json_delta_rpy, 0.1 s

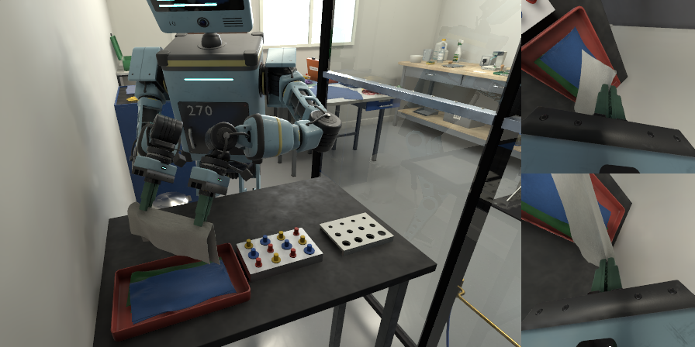R 553 -76 203, 55 -18 -81, 77 -25 58, 2. L 605 85 203, 55 -18 -81, 78 -24 58, 2. Base. Camera 1183 301 629, -89 -11 -45, -11 99 -2

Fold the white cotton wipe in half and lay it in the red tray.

{"right": {"position": {"x": 2.1, "y": 0.6, "z": -0.1}, "rotation": {"roll": 0.0, "pitch": -0.4, "yaw": 0.8}, "grip": 0.03}, "left": {"position": {"x": -0.1, "y": 0.5, "z": -0.1}, "rotation": {"roll": -0.1, "pitch": -0.3, "yaw": 0.7}, "grip": 0.03}}
